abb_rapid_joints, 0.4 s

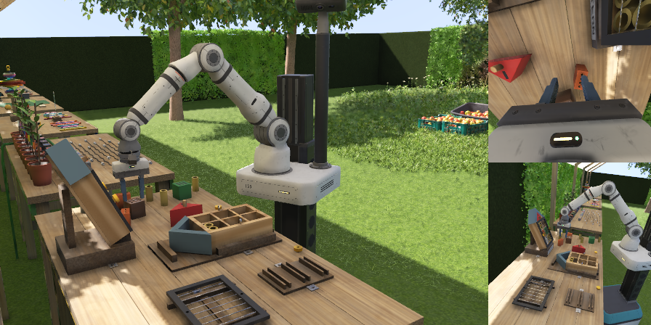R joints 23 39 93 0 49 -81, 595 -226 117, -1 0 -100, 85 -52 -1, 45. Torso joints 496. Base. Camera 1599 877 594, -81 -53 -25, -54 84 -2
MoveAbsJ [22.9,38.5,92.6,0.1,49.4,-81.3], vmax, fine, tool0;
g_MoveTo 45.3;
Set_torso [496.1];
Set_base [0.0,0.0,0.0];

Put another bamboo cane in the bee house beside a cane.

MoveAbsJ [30.9,44.0,82.3,-0.1,54.1,-87.9], vmax, fine, tool0;
Set_base [-0.2,0.0,0.0];
